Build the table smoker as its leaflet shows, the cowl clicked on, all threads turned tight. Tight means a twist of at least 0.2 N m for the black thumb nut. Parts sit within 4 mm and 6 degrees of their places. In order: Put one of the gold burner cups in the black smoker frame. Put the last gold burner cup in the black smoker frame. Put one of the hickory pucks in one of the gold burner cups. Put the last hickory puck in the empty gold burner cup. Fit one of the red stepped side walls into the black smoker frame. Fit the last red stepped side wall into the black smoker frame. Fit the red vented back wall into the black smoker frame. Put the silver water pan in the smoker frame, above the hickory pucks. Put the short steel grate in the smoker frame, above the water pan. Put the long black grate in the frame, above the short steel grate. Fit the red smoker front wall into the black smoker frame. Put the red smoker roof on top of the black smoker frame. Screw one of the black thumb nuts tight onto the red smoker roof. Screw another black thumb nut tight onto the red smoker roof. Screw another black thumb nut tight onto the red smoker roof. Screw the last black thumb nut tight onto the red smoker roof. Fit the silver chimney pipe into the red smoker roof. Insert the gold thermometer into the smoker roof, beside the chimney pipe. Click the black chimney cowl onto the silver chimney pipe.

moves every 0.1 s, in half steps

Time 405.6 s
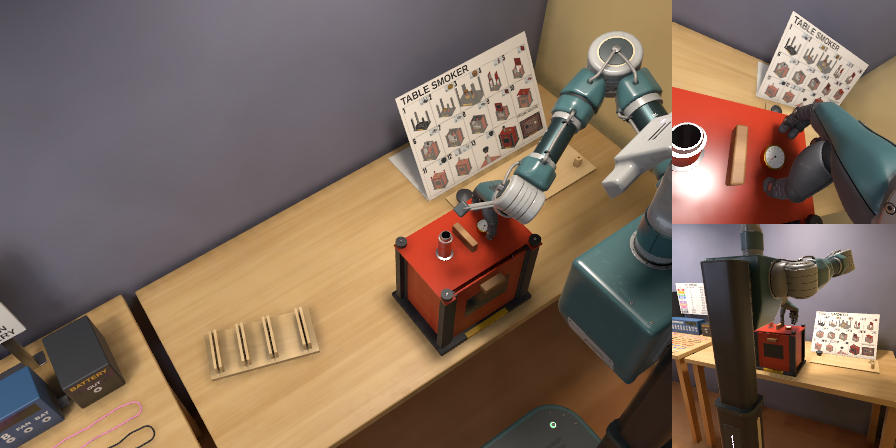C554 R553803466499600499487501599063t515508624i524586625m506586625r490540562l478540557e611729496

R501462535500482500500r500500502l501499503
R503476560500472500500r500500502
R502492574500466500500r500500502l500500502
R500498583502462499500r500500502l500500501e596502510
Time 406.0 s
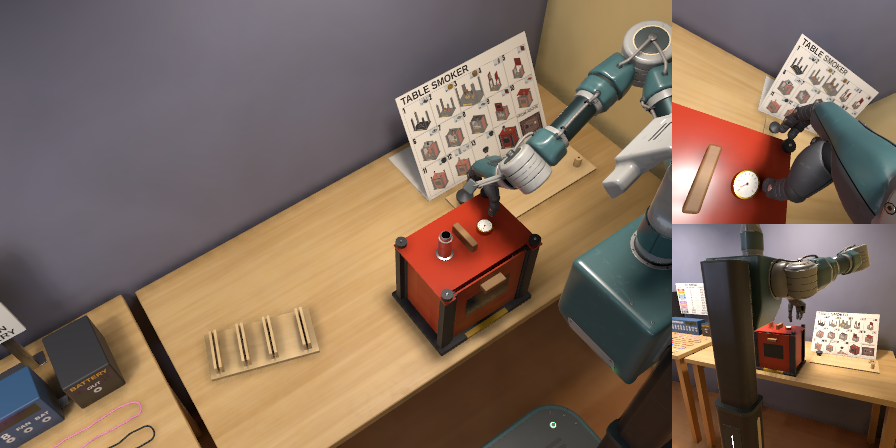C554 R554799479499600498467502594064t515508624i524586625m506586625r490540564l479539559e627727499

R499498581503462501500r500500502e590502504
R498498579501462502500e585508500
R501502580501462502500e579512497
R502506582501462502500
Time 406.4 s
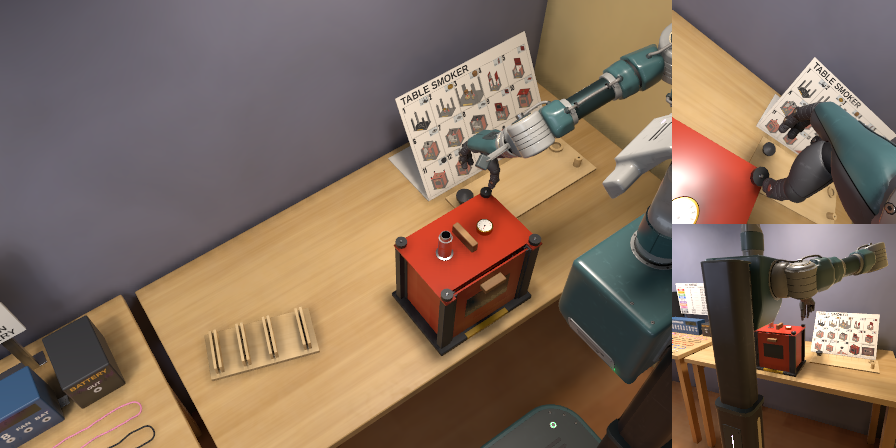C554 R554799497500600499442501582064t515508624i524586625m506586625r490540566l478539560e644728499

R501510580501462502500
R500518578500462500500
R501528575502462499500
R501540568503462501500
